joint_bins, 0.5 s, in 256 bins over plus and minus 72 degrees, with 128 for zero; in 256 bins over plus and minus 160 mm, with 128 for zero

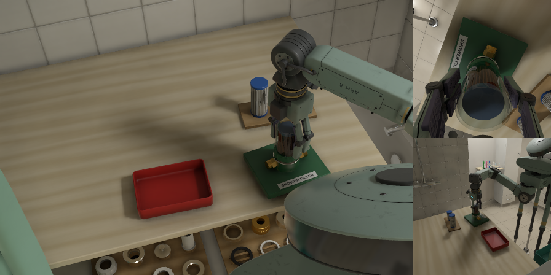R joints 73 112 -76 106 -64 97 103, 657 -117 101, 0 0 -100, 92 40 0, 66. Torso joints 608. Camera -120 273 1021, 67 -17 -72, -31 -95 -6

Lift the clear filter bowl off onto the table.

129 131 126 128 130 125 203 55 128
